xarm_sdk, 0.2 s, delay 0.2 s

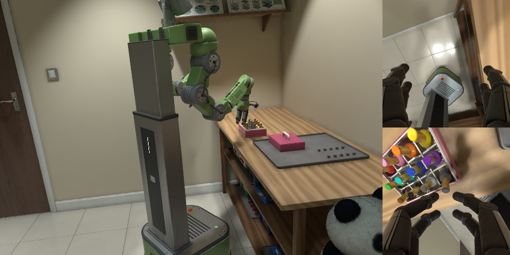R 428 -101 100, 8 24 -97, -86 -48 -19, 23, tips 18 -20 147, 18 19 146, -18 19 147, -18 -19 146. L 473 342 147, 0 0 -100, 62 -79 0, 126, tips 18 74 147, 18 -74 147, -18 -74 147, -18 74 147. Base. Camera -867 -1296 581, 58 77 -27, 78 -62 -8
right.set_servo_cartesian([427.7, -100.7, 99.9, -169.0, 9.6, -59.0])
right.set_gripper_position(155)
right.move_thumb(18.4, -19.8, 146.8)
right.move_index(18.4, 19.2, 146.5)
right.move_middle(-18.4, 19.3, 146.7)
right.move_ring(-18.4, -19.3, 146.4)
left.set_servo_cartesian([473.5, 342.3, 146.5, 179.9, 0.0, 38.3])
left.set_gripper_position(850)
left.move_thumb(18.4, 74.0, 146.6)
left.move_index(18.4, -74.1, 146.5)
left.move_middle(-18.4, -74.1, 146.5)
left.move_ring(-18.4, 74.1, 146.5)
base.move(0.0, 0.0, 0.0)

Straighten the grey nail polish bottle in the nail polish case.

right.set_servo_cartesian([432.7, -105.0, 83.9, -168.8, 10.1, -59.2])
right.move_thumb(18.4, -19.7, 147.1)
right.move_index(18.4, 19.4, 147.0)
right.move_middle(-18.4, 19.4, 147.0)
right.move_ring(-18.4, -19.6, 146.3)
left.set_servo_cartesian([473.5, 342.2, 146.6, 180.0, -0.1, 38.3])
base.move(-0.1, -0.2, 0.0)
